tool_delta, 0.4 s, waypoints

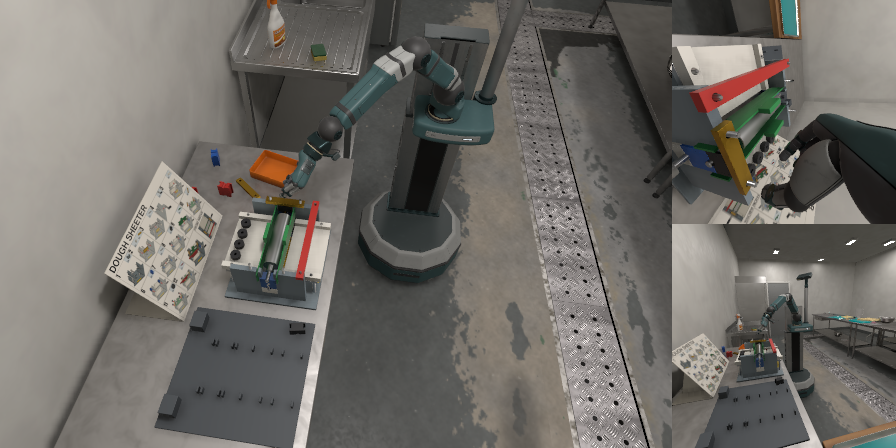R -142 1064 925, -67 74 9, -14 0 -99, 23, tips 15 21 124, 15 73 126, 6 44 75. Base. Camera 1305, 2 80 59, 100 -2 0

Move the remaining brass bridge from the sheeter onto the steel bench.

R501502501500500499500t500500500i500501500m500500500 B501500501
